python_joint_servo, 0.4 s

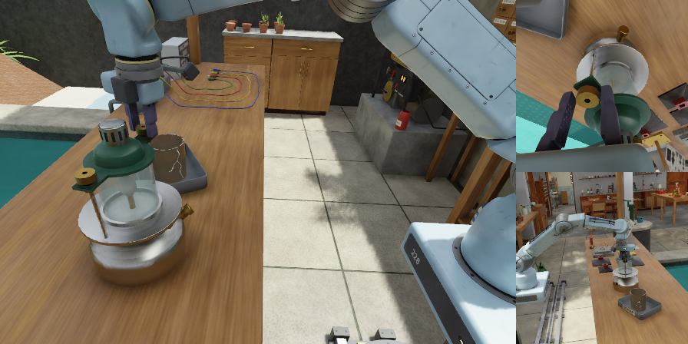R joints 25 50 32 61 -51 90 -83, 692 -119 235, 0 0 -100, -86 50 0, 33. Torso joints 577. Base. Camera 504 343 460, -1 -84 -55, -100 -2 5
arm.servo_j([0.440, 0.872, 0.563, 1.058, -0.896, 1.569, -1.447])
arm.gripper.move(0.033)
torso.move(0.577)
base.move(0.000, 0.000, 0.000)

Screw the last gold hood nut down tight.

arm.servo_j([0.549, 0.943, 0.811, 1.043, -1.136, 1.657, -2.221])
